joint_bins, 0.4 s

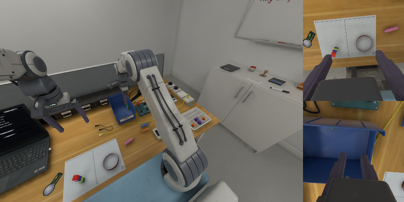R joints -2 45 75 5 61 90, 803 -147 904, -1 8 -100, -100 1 1, 26. L joints -13 2 111 0 67 13, 599 112 1054, 0 0 -100, 0 -100 0, 80. Torso joints 652. Camera 233 -42 1400, 64 -37 -67, -50 -87 0

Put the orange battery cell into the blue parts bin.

130 87 211 114 89 138 83 128 128 128 128 128 128 255 128
